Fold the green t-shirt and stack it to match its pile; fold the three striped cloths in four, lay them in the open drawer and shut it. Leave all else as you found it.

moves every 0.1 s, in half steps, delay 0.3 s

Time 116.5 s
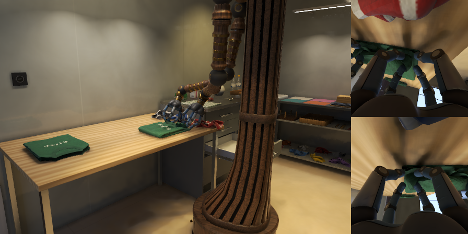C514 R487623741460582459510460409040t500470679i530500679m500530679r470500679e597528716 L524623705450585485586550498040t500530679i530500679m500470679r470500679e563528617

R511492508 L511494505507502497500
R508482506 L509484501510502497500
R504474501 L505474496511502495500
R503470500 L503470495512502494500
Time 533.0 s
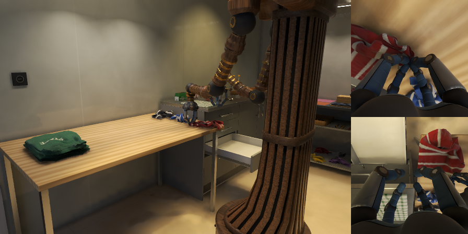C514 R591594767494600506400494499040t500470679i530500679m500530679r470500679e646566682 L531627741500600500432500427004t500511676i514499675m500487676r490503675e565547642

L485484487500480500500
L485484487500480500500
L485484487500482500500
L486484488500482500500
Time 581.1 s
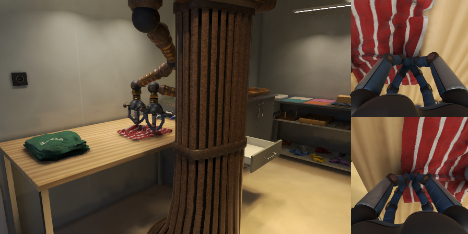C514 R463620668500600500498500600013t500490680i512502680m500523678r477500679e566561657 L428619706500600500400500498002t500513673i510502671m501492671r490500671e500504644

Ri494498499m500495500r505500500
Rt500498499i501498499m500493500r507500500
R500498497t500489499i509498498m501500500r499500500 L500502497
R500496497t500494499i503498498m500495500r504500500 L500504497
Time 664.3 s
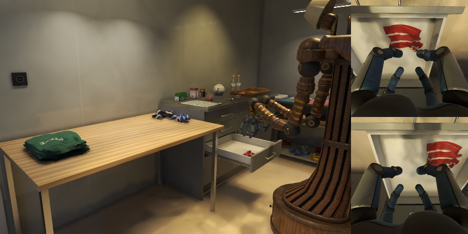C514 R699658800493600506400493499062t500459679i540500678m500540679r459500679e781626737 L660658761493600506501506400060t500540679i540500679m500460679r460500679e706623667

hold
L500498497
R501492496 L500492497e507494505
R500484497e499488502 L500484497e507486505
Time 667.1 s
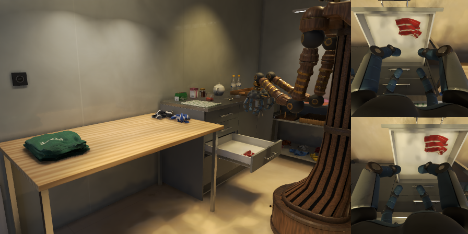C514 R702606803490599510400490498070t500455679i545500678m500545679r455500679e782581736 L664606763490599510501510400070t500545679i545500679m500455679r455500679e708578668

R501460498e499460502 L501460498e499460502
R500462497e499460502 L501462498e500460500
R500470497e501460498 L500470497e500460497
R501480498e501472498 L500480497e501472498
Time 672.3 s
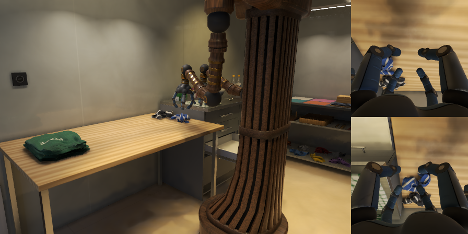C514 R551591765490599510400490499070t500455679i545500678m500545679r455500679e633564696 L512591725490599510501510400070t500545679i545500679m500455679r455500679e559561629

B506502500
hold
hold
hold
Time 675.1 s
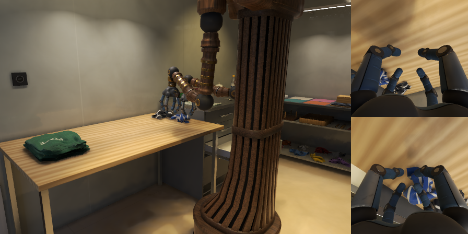C514 R527613761500600500428500570046t500466677i531500677m500531677r470500677e614562707 L490594706490599510459505409070t500545679i545500679m500455679r455500679e544564615

hold
R503504495
R508516489
R514524483t500502499i498500499m500497499r503500499
R516524482t500505498i493500497m500493497r507500497 L501498498
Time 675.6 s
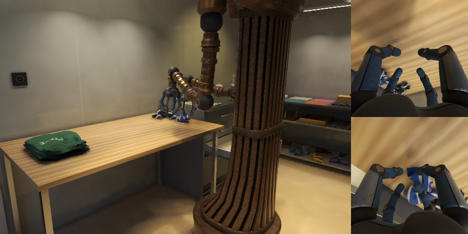C514 R527613761500600500428500570053t500463679i536500678m500536679r463500679e615562707 L490594706490599510459505409070t500545679i545500679m500455679r455500679e544564615

R514524483t500501499i498500499m500498499r502500499
R513524485t500503500i496500499m500496499r504500499
R511522488t500497502i504500502m500504502r496500502
R507520493
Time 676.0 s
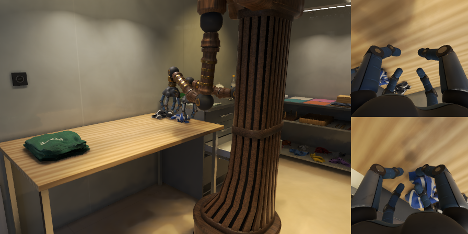C514 R530618758500600500428500570049t500465678i535500678m500534678r466500678e618563704 L490594706490599510459505409070t500545679i545500679m500455679r455500679e544564615

R505518496
R503516500t500499500
R501516498
R502516497
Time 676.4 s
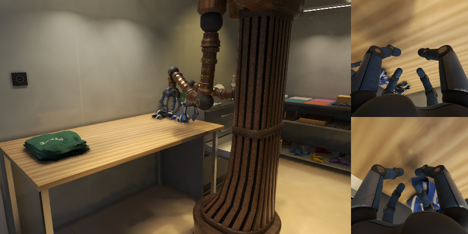C514 R532623756500600500428500570050t500465679i535500678m500534678r466500678e620563701 L490594706490599510459505409070t500545679i545500679m500455679r455500679e544564615

R499510502
R491504509
R486500512
R485498514
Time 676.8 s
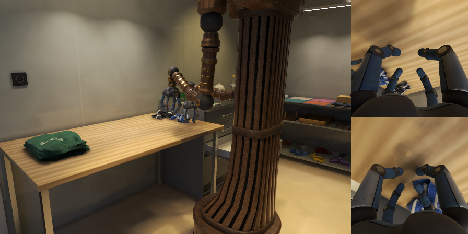C514 R532627755500600500428500570052t500464679i536500679m500536679r464500679e621564700 L490594706490599510459505409070t500545679i545500679m500455679r455500679e544564615

R485498514
R485498514
R486498512
R486500512
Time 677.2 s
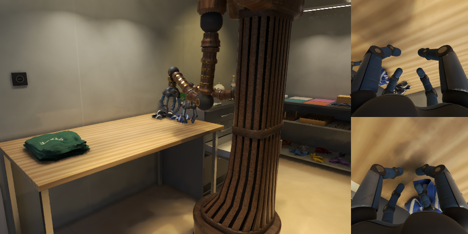C514 R529628758500600500428500570052t500464679i536500679m500536679r464500679e618563703 L490594706490599510459505409070t500545679i545500679m500455679r455500679e544564615

R486500512
R486498512
R489502509
R495506504
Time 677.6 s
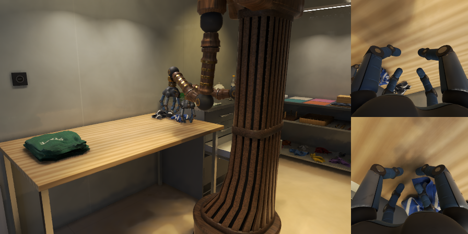C514 R526628761500600500428500570052t500464679i536500679m500536679r464500679e615562707 L490594706490599510459505409070t500545679i545500679m500455679r455500679e544564615

R500508500
hold
hold
hold
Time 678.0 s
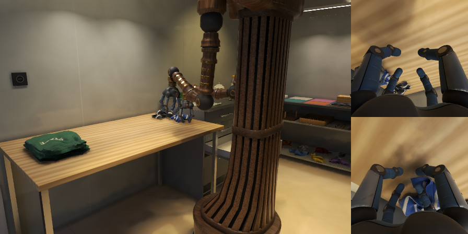C514 R523629764500600500428500570052t500464679i536500679m500536679r464500679e612561709 L490594706490599510459505409070t500545679i545500679m500455679r455500679e544564615

R501504498m501501501
R501506498m501502501
R502506497
hold
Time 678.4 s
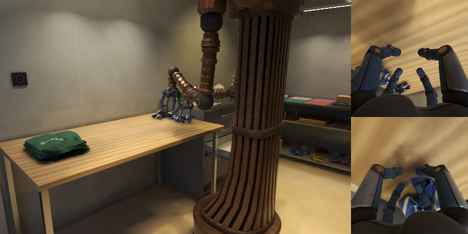C514 R523629764500600500428500570052t500464679i536500679m500535678r464500679e612561709 L490594706490599510459505409070t500545679i545500679m500455679r455500679e544564615

hold
Rt500505500i496500500m500497501r505500500
hold
Ri496500500m500497501
Rt500505500i496500500m500496500r505500500
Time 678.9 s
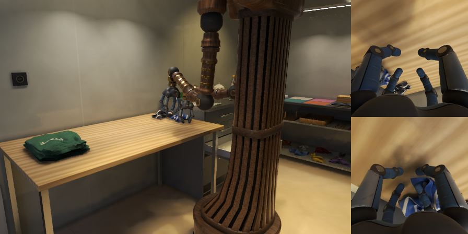C514 R523630764499600500428499570051t500464679i536500679m500535678r464500679e613561709 L490594706490599510459505409070t500545679i545500679m500455679r455500679e544564615

R504506498i496500500m500496500r505500500
Rt500504500i496500500
Rt500505497i491500496m500492497r509500496
Rt500516492i476500488m500477489r523500488
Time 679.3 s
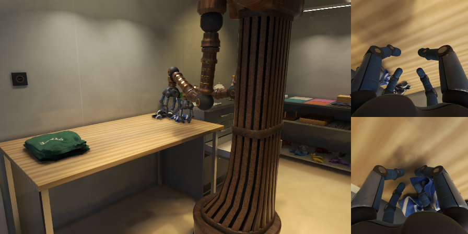C514 R523630764499600500428499570042t500469679i532500679m500531678r469500679e612561709 L490594706490599510459505409070t500545679i545500679m500455679r455500679e544564615

Rt500525485i464500477m500465478r536500477
Rt500525484i466500475m500465475r534500475
Rt500517489i477500483m500476482r524501482
Rt500490509i513501511m500512510r488501511
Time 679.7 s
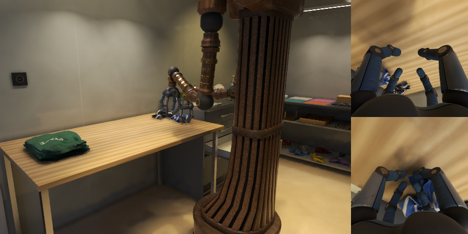C514 R523630764500600500428500570024t500477676i521500675m500521675r480500675e612561709 L490594706490599510459505409070t500545679i545500679m500455679r455500679e544564615

Ri513501511m500512510r488501511
Rt500493507i510501509m500509508r490501509
R501500498t500498501i501500501m500501501r500501500
Rt500512493i481500489m499482489r519500488
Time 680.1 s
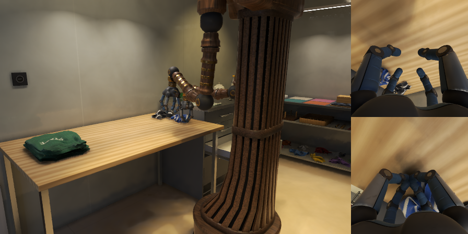C514 R523631764500600500428500570009t500484675i512499673m500513673r489499673e613561709 L490594706490599510459505409070t500545679i545500679m500455679r455500679e544564615

Rt500523486i467500477m499467477r534500476
Rt500526482i464500471m500463471r537500470
Ri469501475m500468475r532500474
Rt500496505i506501506m500506506r494500506
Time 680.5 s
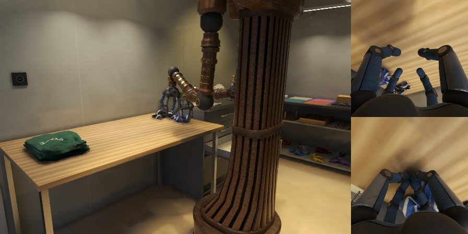C514 R523630764500600500428500570005t500487674i510500673m500512674r491500673e612561709 L490594706490599510459505409070t500545679i545500679m500455679r455500679e544564615

Rm500505506
Rt500497504i504501505r496500505
Rt500502502i499500502m500499502r501500502
Rt500503501i497500501m500498501r503500501
Rt500504501i496500501m500497501r504500501
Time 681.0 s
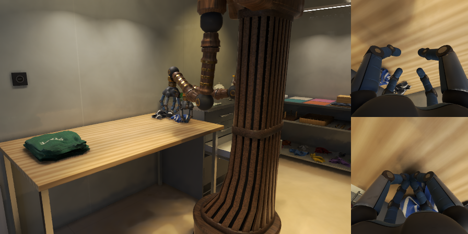C514 R523630764500600500428500570007t500487677i512500677m500513677r489500677e612561709 L490594706490599510459505409070t500545679i545500679m500455679r455500679e544564615

Rt500506500i495500500m500495500r505500500
Rt500507499i493500499r507500501
Rt500508498i491500500m500493499r509500500
Rt500510499i490500500m499491501
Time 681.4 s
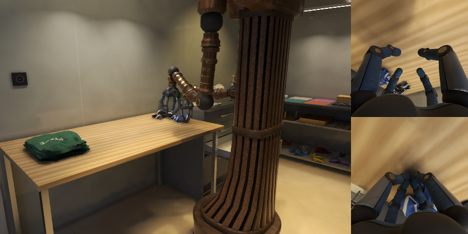C514 R523629764500600500428500570006t500488680i512500680m500513679r489500680e612561709 L490594706490599510459505409070t500545679i545500679m500455679r455500679e544564615

Ri490500498m499489499r507500498
Rt500516494i486500493m500483493r514500493
Rt500528483i464501478m500466478r536500478
Rt500540474i447500461m500449461r553500461
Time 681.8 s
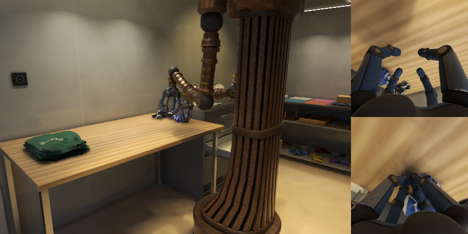C514 R523629764500600500428500570005t500488683i509500683m500512683r491500683e612561709 L490594706490599510459505409070t500545679i545500679m500455679r455500679e544564615

Rt500544469i442501454m500445454r558500453
Ri443501454
hold
Rr556500454
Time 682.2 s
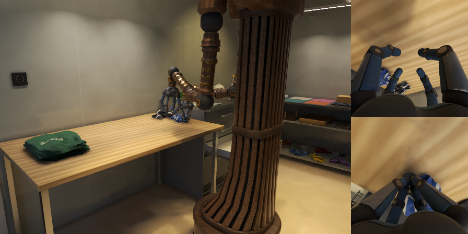C514 R523629764500600500428500570000t500490683i509499683m501509683r491500683e612561709 L490594706490599510459505409070t500545679i545500679m500455679r455500679e544564615

hold
hold
R505504496500496500500
R505492493500494500500
R503482492500494497500t500542470m499445454
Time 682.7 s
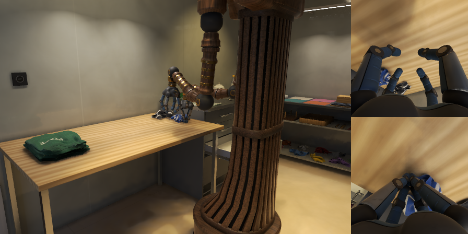C514 R523629764499600500428499570000t500490683i509499683m501509683r492500683e612561709 L490594706490599510459505409070t500545679i545500679m500455679r455500679e544564615

R502474494501492498500
R502474494500492500500
R500476493500492500500i444500454
R500474493500492500500t500505496i495500497m499496496r504500497
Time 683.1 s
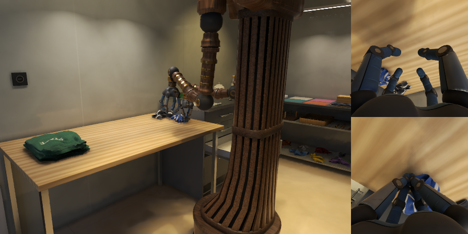C514 R523626763500600500425500566000t500491683i509500683m501509683r492500683e613562709 L490594706490599510459505409070t500545679i545500679m500455679r455500679e544564615

R502474494498494499500t500503496i497500496m499496495r502500496
R501476496500494500500
R501476496500492500500i496501495m500495495r504499495
R502476494500492500500t500508495i490501494m500489494r510499494
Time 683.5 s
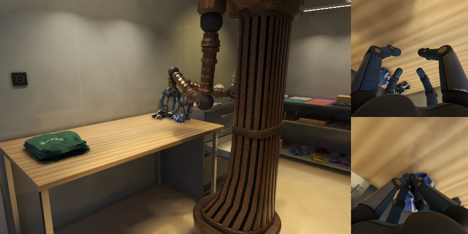C514 R524621762500600500421500562002t500489683i510500684m501511684r490501683e613562708 L490594706490599510459505409070t500545679i545500679m500455679r455500679e544564615

R502476494500492500500t500509494i489501493m500488493r511499493
R502486494t500506496i492500495m500491495r508499495
Rm500491495
Rt500507496i491500495m500490495r509499495
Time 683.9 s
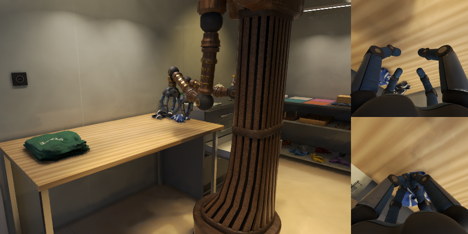C514 R524615761500600500418499557003t500490681i511501681m500512682r489501681e613561708 L490594706490599510459505409070t500545679i545500679m500455679r455500679e544564615

Ri491500495
Rm499491495r508499495
R500498500500502500500t500504497i495500496m499494495r505499496
R499498502500504500500t500501498i498500498m499497497r502500498
R499500502500506500500t500493498i506500498m499506498r494500498
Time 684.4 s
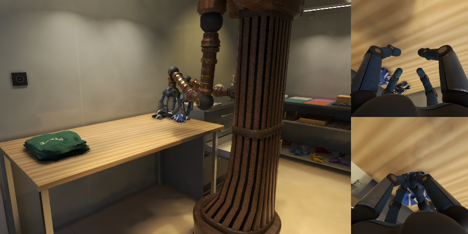C514 R524614760500600500417500556002t500490680i511500681m500512681r489501680e613561708 L490594706490599510459505409070t500545679i545500679m500455679r455500679e544564615

R499500502500506500500t500497499i502500499m499502499r498500499
R499500502500504500500t500493499i507501499m499506499r493500499
R499500502500504500500t500497500i505500500m500504500r496500500
R499498502500506500500t500492500i509500500m500509500r491500500
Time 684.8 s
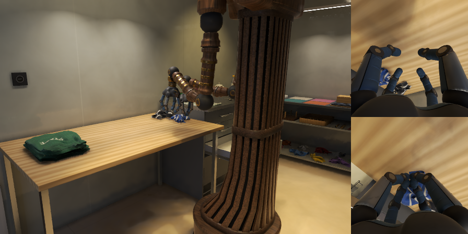C514 R523614761500600500419500559008t500486679i513500679m500514679r487501679e612561709 L490594706490599510459505409070t500545679i545500679m500455679r455500679e544564615

R499498502500506500500t500497500i504500500m500504500r496500500
R499500502500504500500t500493500i508500500m500508500r492500500
R498500503500504500500t500497500i504500500m500503500r496500500
R498498503502506501500t500492500i508500500m501508500r492500500
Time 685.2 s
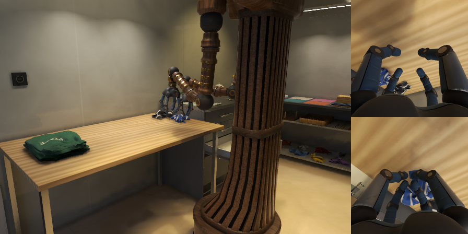C514 R522614762500600500421500562021t500480678i520501679m499520679r480501678e611561710 L490594706490599510459505409070t500545679i545500679m500455679r455500679e544564615

R499498502t500497501i503499501m501503501r497499501
R499498502500504500500t500493500i507499500m501508500r492499500
R498498503500506500500t500497500i503500500m500503500r496500500
R498498503500506500500t500492500i508500500m500508500r492500500
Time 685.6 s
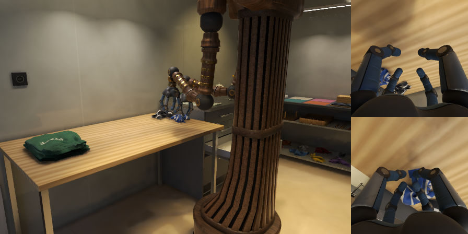C514 R522615762500600500424500565033t500473678i526501678m500526679r474501678e611561710 L490594706490599510459505409070t500545679i545500679m500455679r455500679e544564615

R499500502500504500500t500498500i503500500m500503500r497500500
R499500502500504500500t500493500i507500500m500507500r493500500
R500500500500504500500t500494500i506500500m500506500r494500500
R500498500i506500500
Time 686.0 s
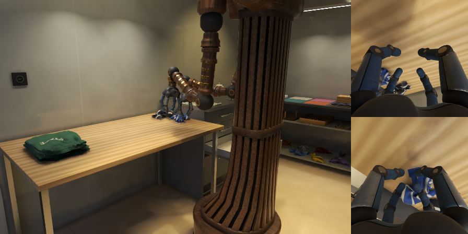C514 R521615763500600500426500568046t500467679i532500679m500533679r467500678e610561711 L490594706490599510459505409070t500545679i545500679m500455679r455500679e544564615

hold
hold
hold
R493514500
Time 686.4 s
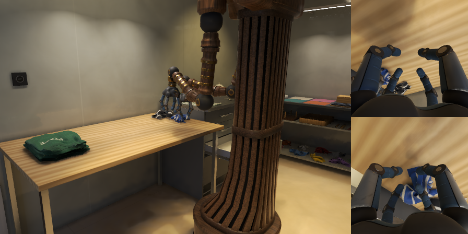C514 R521615764500600500428500569059t500460679i539500679m500539679r461500678e610560711 L490594706490599510459505409070t500545679i545500679m500455679r455500679e544564615

R482526502
R476530503
R478528504
R489524502
R498520499
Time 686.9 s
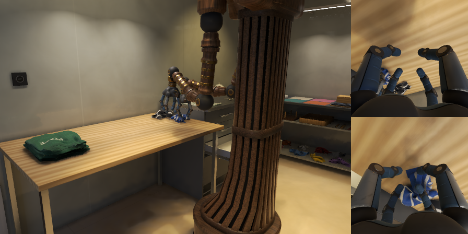C514 R519618764501600500428500569060t500460679i540500679m500539679r461500679e608560712 L490594706490599510459505409070t500545679i545500679m500455679r455500679e544564615

R501518498
R501520498m500501500
R501520498
R501520498
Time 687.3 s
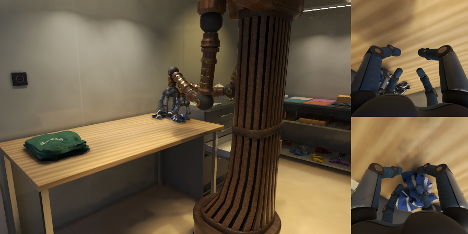C514 R515624765501600500428500569060t500460679i540500679m500539679r461500679e606559714 L490594706490599510459505409070t500545679i545500679m500455679r455500679e544564615

hold
R503504500
Rm500503501
R502502497500502500500m500504502
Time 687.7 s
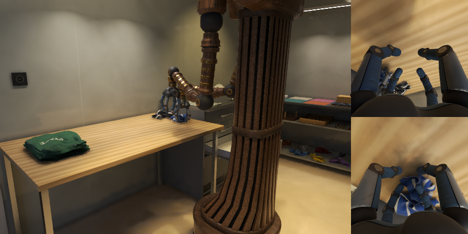C514 R515628765500600500428500569058t500460679i540500679m500538678r461500679e606559713 L490594706490599510459505409070t500545679i545500679m500455679r455500679e544564615

R502502497
hold
Rm499505502
hold
